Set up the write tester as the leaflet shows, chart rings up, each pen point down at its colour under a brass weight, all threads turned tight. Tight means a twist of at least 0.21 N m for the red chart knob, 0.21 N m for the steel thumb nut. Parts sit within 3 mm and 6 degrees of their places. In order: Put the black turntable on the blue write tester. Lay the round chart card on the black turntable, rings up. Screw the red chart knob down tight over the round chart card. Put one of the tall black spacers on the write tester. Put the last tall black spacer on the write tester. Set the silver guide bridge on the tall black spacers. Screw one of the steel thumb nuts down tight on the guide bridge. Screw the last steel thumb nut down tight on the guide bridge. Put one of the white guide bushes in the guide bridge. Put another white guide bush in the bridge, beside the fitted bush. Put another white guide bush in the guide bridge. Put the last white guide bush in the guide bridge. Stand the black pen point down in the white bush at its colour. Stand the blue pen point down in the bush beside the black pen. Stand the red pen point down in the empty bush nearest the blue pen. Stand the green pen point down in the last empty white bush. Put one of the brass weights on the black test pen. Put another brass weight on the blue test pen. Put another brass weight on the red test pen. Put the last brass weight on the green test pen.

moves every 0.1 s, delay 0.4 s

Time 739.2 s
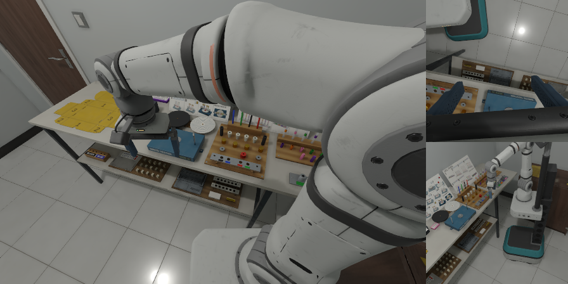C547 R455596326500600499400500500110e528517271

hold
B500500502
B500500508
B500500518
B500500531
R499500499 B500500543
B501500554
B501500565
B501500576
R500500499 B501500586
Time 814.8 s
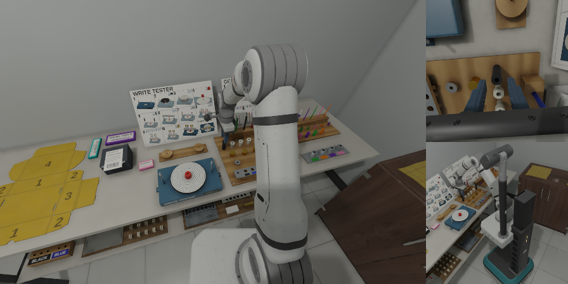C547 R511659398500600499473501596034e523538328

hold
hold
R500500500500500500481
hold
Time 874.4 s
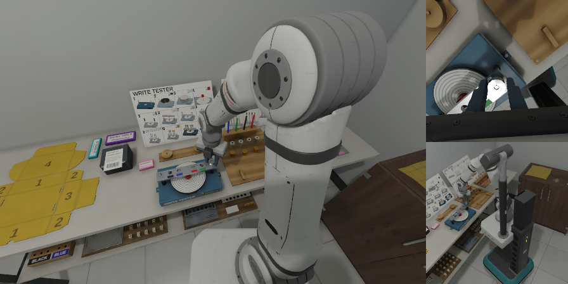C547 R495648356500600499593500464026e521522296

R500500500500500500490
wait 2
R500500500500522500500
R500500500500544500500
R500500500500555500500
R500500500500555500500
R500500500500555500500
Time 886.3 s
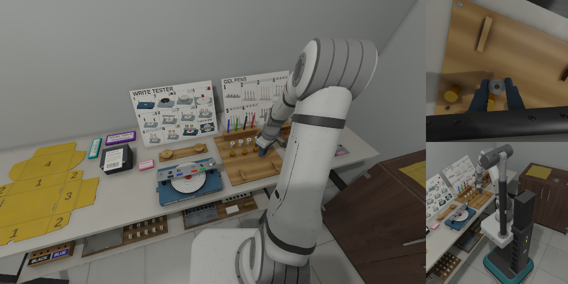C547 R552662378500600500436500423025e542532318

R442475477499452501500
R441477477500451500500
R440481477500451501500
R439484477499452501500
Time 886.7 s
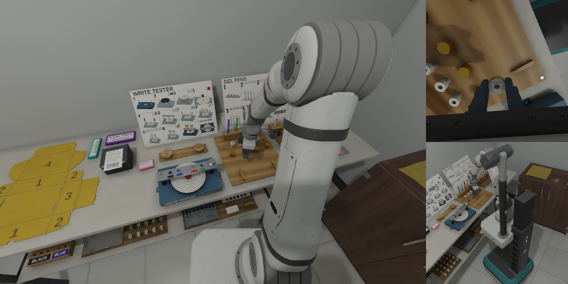C547 R528651369500600500499500400025e532524304

R438489477499453500500
R437494477500453500500
R437497476500453501500
R437499476499453501500
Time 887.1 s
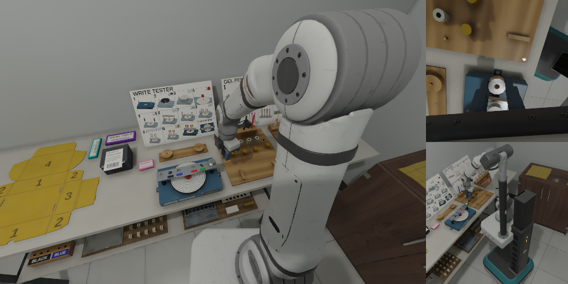C547 R503643359500600500564500423025e525521294

R437500476499453501500
R437500477499453501500
R441500478500456501500
R446499480500460500500
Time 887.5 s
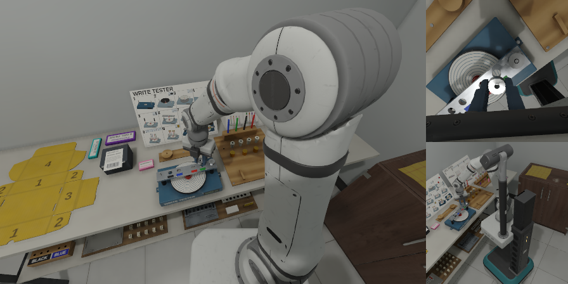C547 R477641349501600500598499480025e517521291

R459500485500470500500
R473500491499480501500
R487500496499490501500
hold
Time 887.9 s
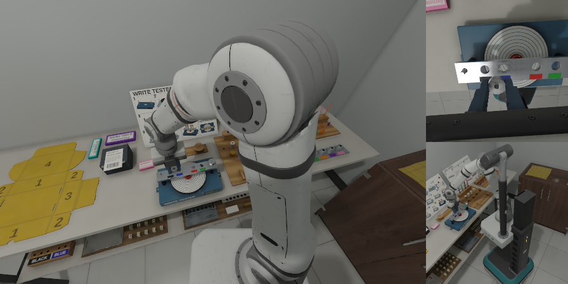C547 R453641339501600500590499543025e507524291

R499500500
hold
hold
hold
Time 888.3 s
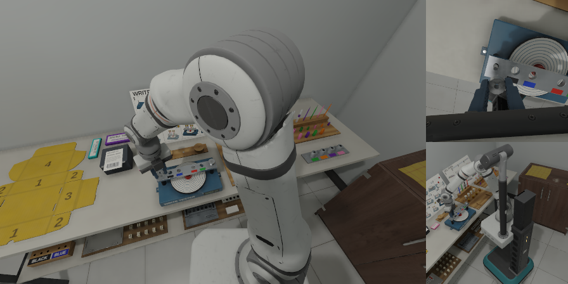C547 R446641337500600499581500559025e504525291

hold
R495501507
R491503513
R493508511
R497512505
R500512500
R500510500
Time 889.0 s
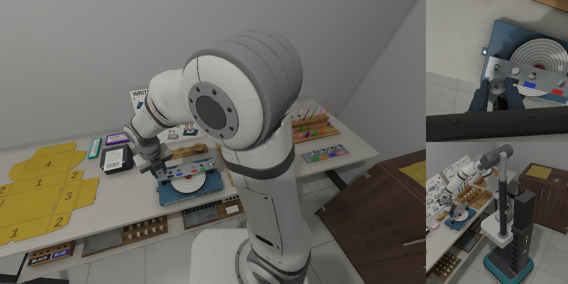C547 R444642339500600499581500559025e501526293

R500506500
hold
R500501500
hold
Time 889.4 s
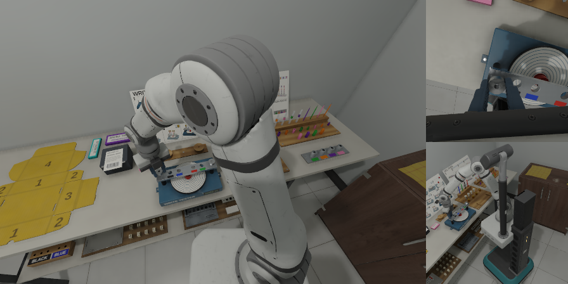C547 R443646341500600499581500559025e499528296

R500501500500504500500
R500501500500525500500
R500501500500547500500
R499501500500559499500
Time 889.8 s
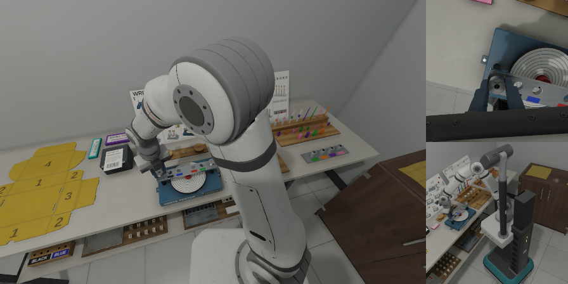C547 R443647341500600499581500559025e499528296

R499501500500562499500
R499501500500562500500
R499501500500562500500
R500501501500562500500
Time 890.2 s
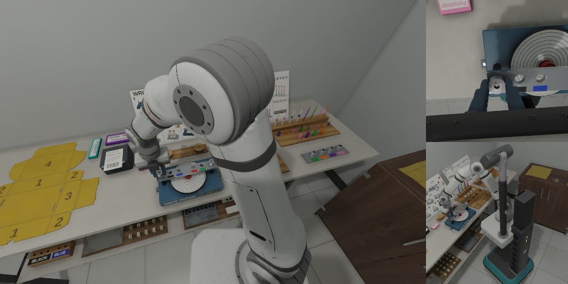C547 R443647341500600499600500507025e498528296

R500501501500562500500
R500501501500562500500
R500501501500562500500
R500501501500562500500
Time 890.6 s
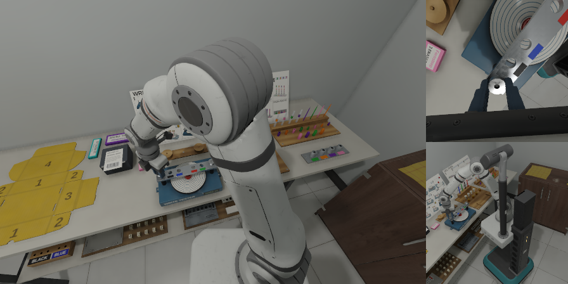C547 R442647341500600499569499428025e498528296

R500501501500563500500
R501501501500563500500
R501501501500562500500
R501501500500562500500
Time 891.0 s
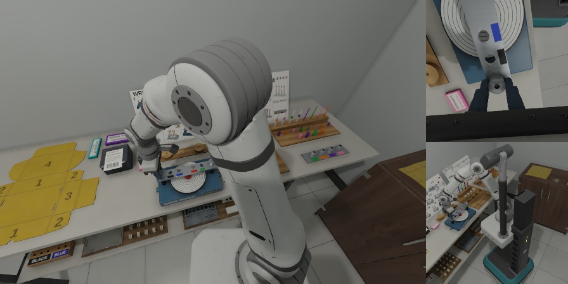C547 R442647341500600499488499401025e498528296

R501501500500562500500
R501501500500562500500
R501501500500562500500
R501501500500562500500
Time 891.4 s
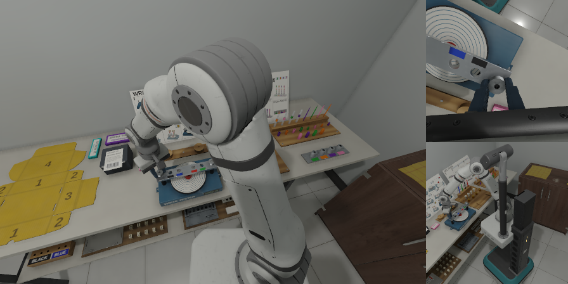C547 R443647341500600499415500447025e498528296

R501501500500562500500
R501501499500562500500
R501501499500563500500
R501501499500563500500
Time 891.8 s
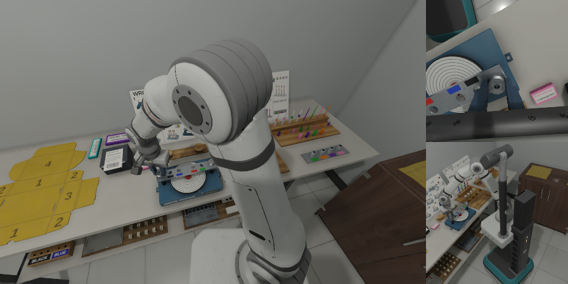C547 R443647341500600499405501532025e498528296

R500501499500562500500
R500501499500562500500
R500501499500558500510
R500501499500537500509
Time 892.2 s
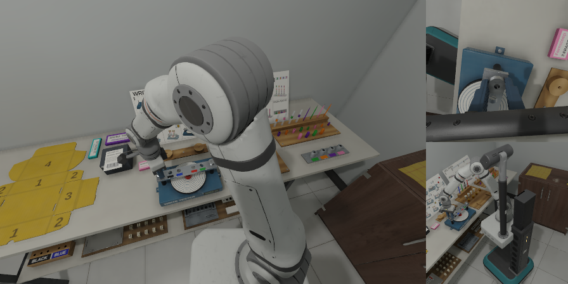C547 R443647341500600499465501594025e499528296

R500501500500510500500
R500501500500478500500
R500499500500454500500
R500499500500443500500
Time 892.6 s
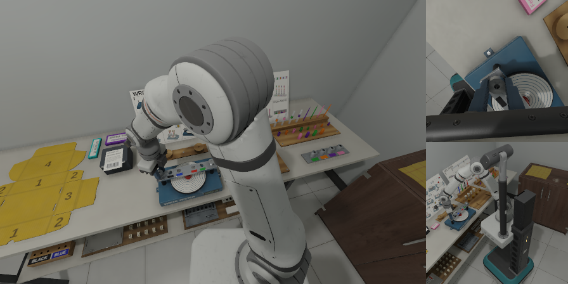C547 R443647341500600499538501592025e499528296

R499499500500440500500
R499499500500440500500
R500499500500440500500
R500499500500440500500
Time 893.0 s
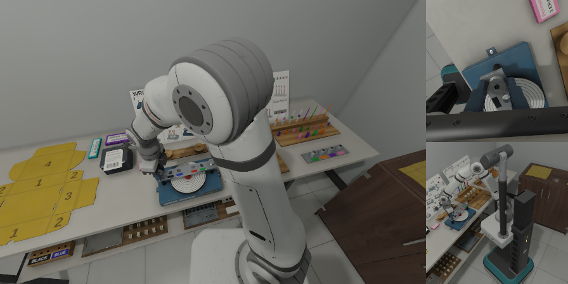C547 R443648341501600499487501599034e499528296

R500500500500439500500
R500500500500439500500
R500499500500440499500
R500499501500440499500
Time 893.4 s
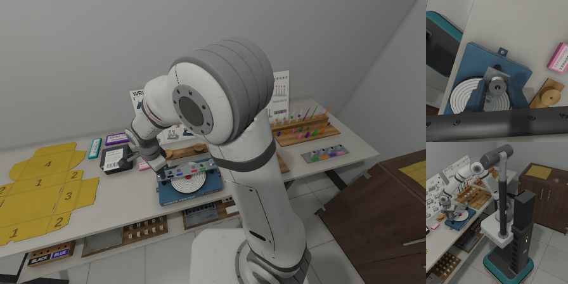C547 R443647341500600499416501554034e499528296

R500500500499440500500
R500500500499440500500
R500499500500440500500
R500500500500440500500
